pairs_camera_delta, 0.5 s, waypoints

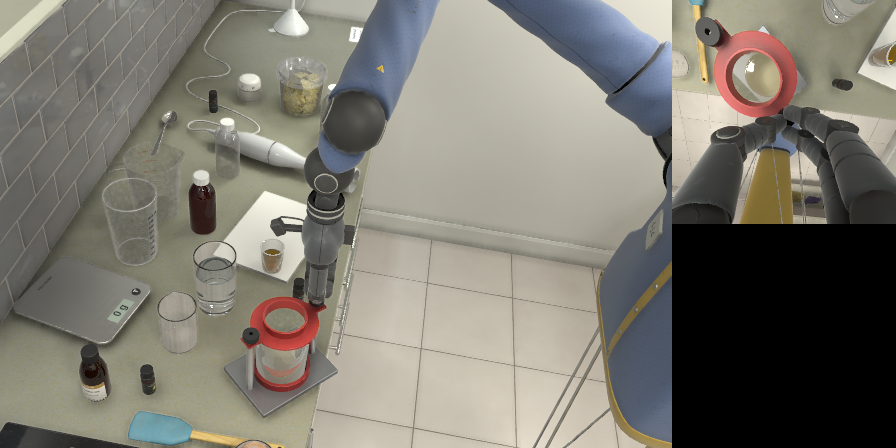R -32 116 1273, -8 75 65, 8 -65 76, 0, tips 0 -8 177, 15 8 177, -15 7 178. Base. Camera 2022, 8 -75 -66

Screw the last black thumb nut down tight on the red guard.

position x=-3 y=+2 z=+4 rotation rx=-4.4 ry=+41.1 rz=+35.8 thumb thumb_x=+0 thumb_y=+9 thumb_z=-3 index index_x=+0 index_y=-4 index_z=-2 middle middle_x=+0 middle_y=-6 middle_z=-2 | base forward=+0 left=+0 turn_left=+0.0
